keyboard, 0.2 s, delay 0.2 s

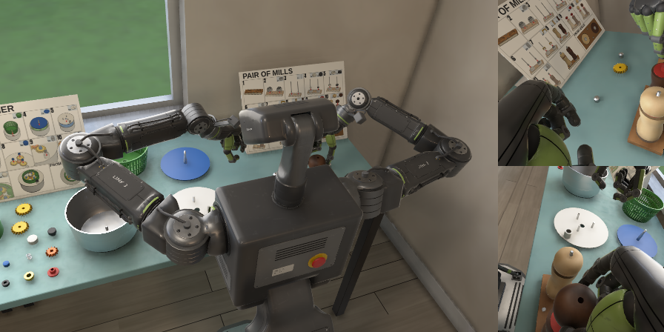R 263 880 1004, 0 95 -32, -100 0 0, 31, tips 15 15 124, 15 76 125, 6 45 62, -10 43 56, -22 42 51. L 28 861 985, 35 92 -16, -41 0 -91, 13, tips 18 -27 107, 17 -67 108, 6 -44 74, -10 -40 66, -22 -39 59. Base. Camera 1079, 4 67 74, 100 -6 0

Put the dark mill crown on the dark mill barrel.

R> f4 s1 x15 L> x1
